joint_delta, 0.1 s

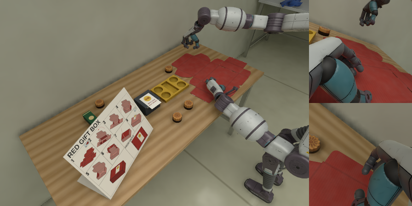R joints 85 13 -61 64 44 -80 39, 883 15 909, -26 -2 -97, 96 7 -26, 23, tips 24 28 133, 25 88 135, 8 54 93. L joints 7 13 -1 112 69 -41 2, 574 95 804, 20 -85 -49, -97 -10 -22, 49, tips 25 -23 153, 30 -93 155, 6 -93 154. Torso joints 497. Base. Camera 104 1079 1697, 52 -45 -72, -68 -73 -4

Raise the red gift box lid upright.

R501498500494501502497501t500500500i500500500m500501500 L501499496486507507484501t496501500i500501500m500500500 B500500500
